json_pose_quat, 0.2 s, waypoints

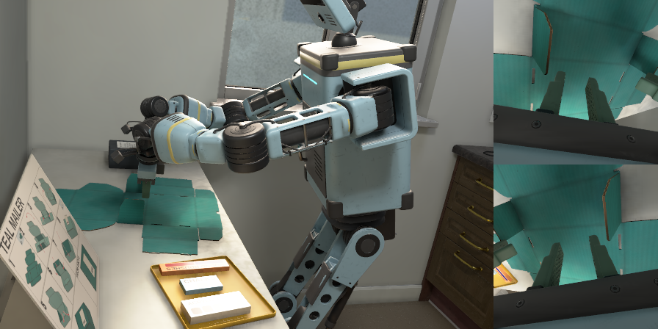R 566 -88 93, 0 39 -92, 4 -92 -39, 37. L 559 54 93, 2 -38 -92, 3 -92 39, 29. Base. Camera 479 1392 636, -14 -94 -31, -99 10 13
{"right": {"position": [0.566, -0.088, 0.093], "rotation": [0.198, -0.980, -0.018, -0.002], "gripper": 0.037}, "left": {"position": [0.559, 0.054, 0.093], "rotation": [0.196, 0.980, 0.014, 0.005], "gripper": 0.029}, "base": [0.000, 0.000, 0.000]}

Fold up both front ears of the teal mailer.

{"right": {"position": [0.491, -0.130, 0.073], "rotation": [0.137, -0.990, -0.021, -0.001], "gripper": 0.046}, "left": {"position": [0.482, 0.092, 0.073], "rotation": [0.134, 0.991, 0.011, 0.001], "gripper": 0.046}, "base": [0.000, 0.000, -0.001]}
